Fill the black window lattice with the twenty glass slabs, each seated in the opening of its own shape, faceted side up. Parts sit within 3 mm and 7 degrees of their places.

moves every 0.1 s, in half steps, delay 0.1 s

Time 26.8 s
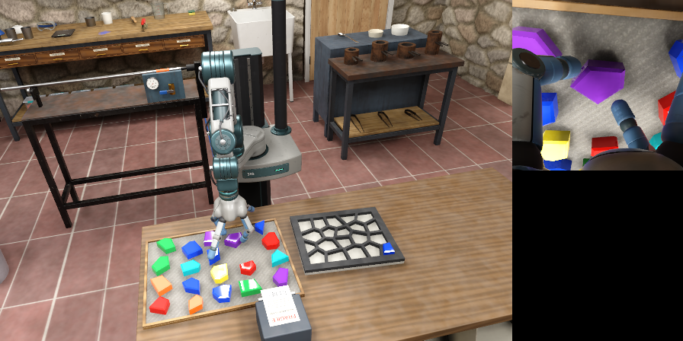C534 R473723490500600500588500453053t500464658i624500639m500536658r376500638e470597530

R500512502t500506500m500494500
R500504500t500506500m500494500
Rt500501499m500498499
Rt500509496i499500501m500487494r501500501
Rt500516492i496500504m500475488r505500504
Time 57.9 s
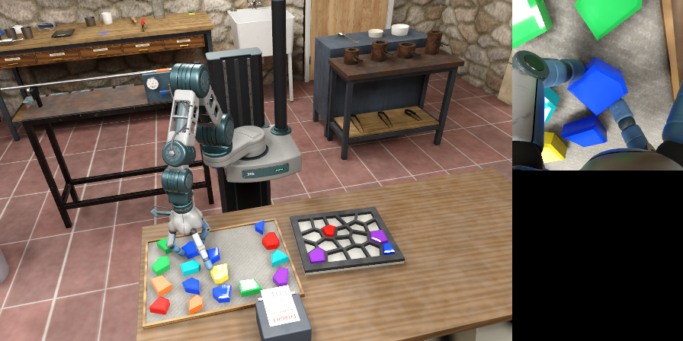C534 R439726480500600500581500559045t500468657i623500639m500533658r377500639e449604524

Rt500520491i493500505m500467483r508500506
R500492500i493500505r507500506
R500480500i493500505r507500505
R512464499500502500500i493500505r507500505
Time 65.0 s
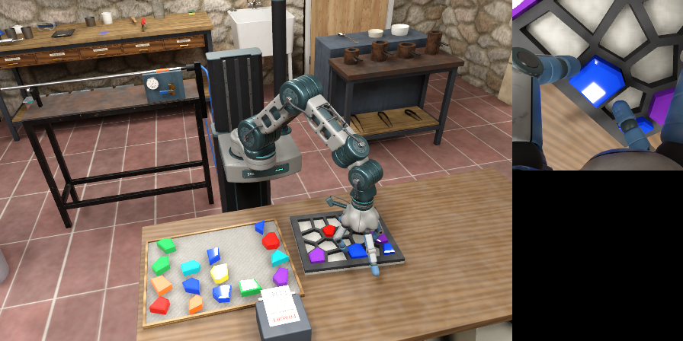C534 R569721472500600500597500523056t500463657i617500644m500538657r381500642e528614515

Ri503500498
hold
hold
R492488500500506500500m500499500
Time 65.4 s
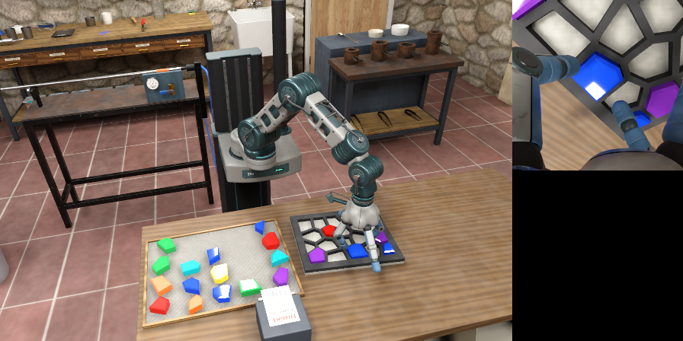C534 R569718472500600500597500523057t500462657i624500638m500538657r377500639e528613516

R477476500500512500500t500504499i499500501m500493498r501500501
R452472498500524500500t500500501i500500499m500499500r500500499
R429476497500538500500t500504499i499500501m500493498r501500501
R406484495500550500500t500500501i501500499m500502501r499500499
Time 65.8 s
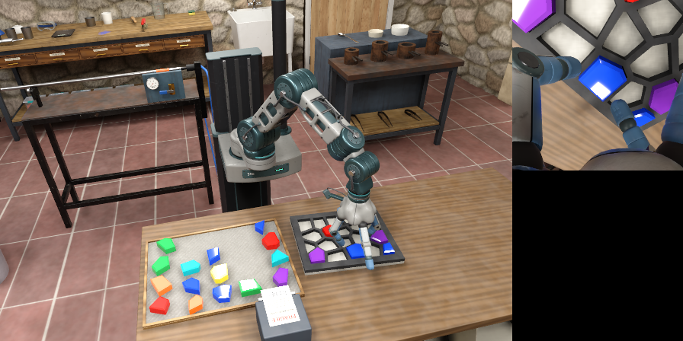C534 R564714472500600500599500514051t500464657i623500639m500534657r377500639e524609518

R391490495502556500500
R385494494502560500500
R385498494500562500500
R385502494500560502500
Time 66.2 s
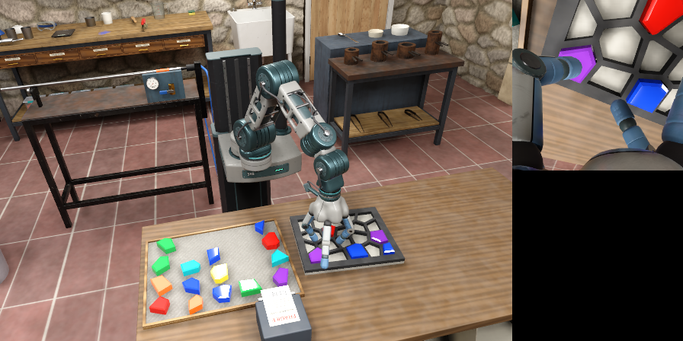C534 R543711471501600500597499475052t500464658i624500638m500535657r376500638e510604520

R389506495502558501500
R400512495502554500500
R412518496500546500500
R431526497500536502500
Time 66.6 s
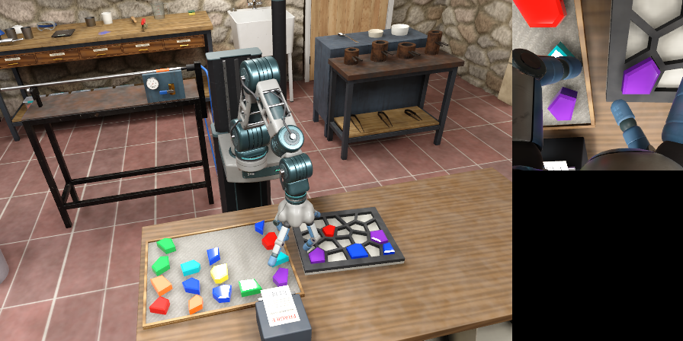C534 R520712470501600500577499437053t500464658i625500638m500536657r376500638e499601521

R450530498500526502500
R471528499500516500500
R487522499
hold
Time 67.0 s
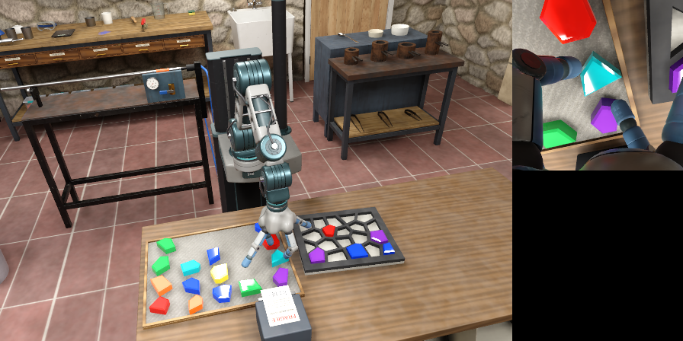C534 R508718469500600500563500422053t500464658i625500638m500536657r376500638e494602518

R500504500
hold
hold
R500514500t500506500m500495500
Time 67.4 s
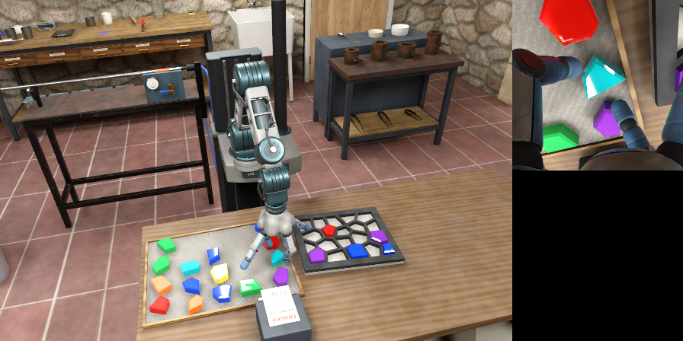C534 R508720469500600500562500422053t500464658i625500638m500536657r376500638e494602517

R500528500
R500530500t500506500m500495500
R500522500500498500500t500506500m500495500
R500512500t500506500m500495500
